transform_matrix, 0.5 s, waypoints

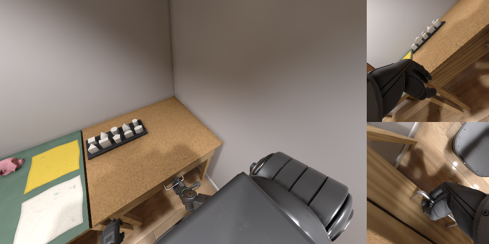R 364 -158 703, 99 -1 -14, -14 1 -99, 0, tips 12 35 101, 19 43 106, 3 40 104, -10 43 101, -23 48 92. L 280 154 831, 17 0 -99, -99 0 -17, 22, tips 12 -22 105, 18 -56 105, 3 -57 105, -11 -57 102, -23 -59 92. Base. Camera 117 -44 1496, 58 -38 -72, -55 -84 0
right matrix: -0.014 -0.145 0.989 0.364 -1.000 0.013 -0.012 -0.158 -0.011 -0.989 -0.145 0.703; gripper: 0.000; thumb: 0.012 0.035 0.101; index: 0.019 0.043 0.106; middle: 0.003 0.040 0.104; ring: -0.010 0.043 0.101; little: -0.023 0.048 0.092
left matrix: 0.001 -0.985 0.172 0.280 -1.000 -0.002 -0.004 0.154 0.004 -0.172 -0.985 0.831; gripper: 0.022; thumb: 0.012 -0.022 0.105; index: 0.018 -0.056 0.105; middle: 0.003 -0.057 0.105; ring: -0.011 -0.057 0.102; little: -0.023 -0.059 0.092
base: 0.000 0.000 0.000

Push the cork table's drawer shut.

right matrix: -0.014 -0.146 0.989 0.377 -1.000 0.012 -0.012 -0.159 -0.010 -0.989 -0.146 0.703; thumb: 0.011 0.038 0.101; index: 0.018 0.038 0.104; middle: 0.003 0.040 0.105; ring: -0.010 0.044 0.102; little: -0.023 0.047 0.092
left matrix: 0.001 -0.985 0.172 0.280 -1.000 -0.002 -0.003 0.154 0.003 -0.172 -0.985 0.831; ring: -0.011 -0.056 0.102
base: 0.000 0.000 0.001
